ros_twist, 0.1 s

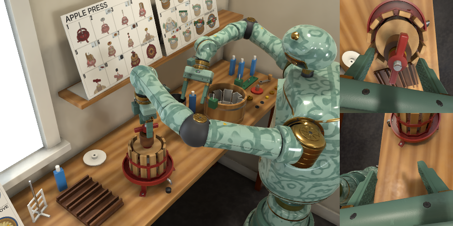R 449 -81 253, 8 60 -80, 99 -14 0, 72. L 572 137 246, 0 1 -100, -59 81 0, 74. Base. Camera 225 1094 1057, 21 -78 -59, -96 -27 1

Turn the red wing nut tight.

right_twist: {linear: {x: 0.000, y: 0.000, z: 0.000}, angular: {x: 0.00, y: 0.00, z: 0.00}}
right_gripper: {position: 0.072}
left_twist: {linear: {x: 0.000, y: 0.000, z: 0.000}, angular: {x: 0.00, y: 0.00, z: 0.00}}
left_gripper: {position: 0.090}
cmd_vel: {linear: {x: 0.000, y: 0.000}, angular: {z: 0.00}}
